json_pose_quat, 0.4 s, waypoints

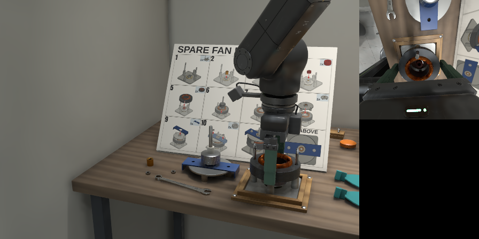R 304 256 54, 0 0 -100, 100 1 0, 110. Base. Camera -423 157 383, 88 37 -30, 38 -92 -2
{"arm": {"position": [0.304, 0.256, 0.054], "rotation": [0.000, -0.704, -0.710, 0.000], "gripper": 0.110}, "base": [0.000, 0.000, 0.000]}

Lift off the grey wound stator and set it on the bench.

{"arm": {"position": [0.305, 0.256, 0.055], "rotation": [0.004, -0.703, -0.711, -0.001], "gripper": 0.090}}
